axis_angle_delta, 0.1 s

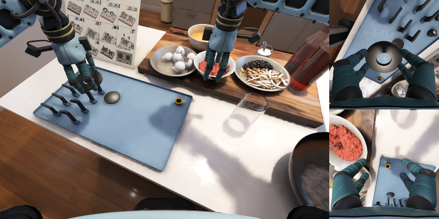R 522 -154 198, 1 1 -100, -98 19 -1, 74, tips 19 -45 131, 19 45 131, -19 45 131, -19 -45 131. L 469 237 199, 1 -1 -100, 96 28 1, 67, tips 19 40 130, 19 -42 131, -19 -42 131, -19 40 131. Base. Head 0 55. Camera 126 1 524, 57 0 -82, 0 -100 0

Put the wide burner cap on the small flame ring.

right position: 0.1 0.1 0.0; gripper: 7.3; thumb: 0.0 0.0 0.0; index: 0.0 0.0 0.0; middle: 0.0 0.0 0.0; ring: 0.0 -0.1 0.0
left position: 0.1 0.1 0.0; rotation: 0.70 0.71 -0.09 0.1; gripper: 5.2; thumb: -0.1 -3.1 -0.7; index: 0.3 4.7 -1.5; middle: 0.3 4.7 -1.6; ring: 0.3 -4.6 -1.5
base: 0.6 5.0 1.8
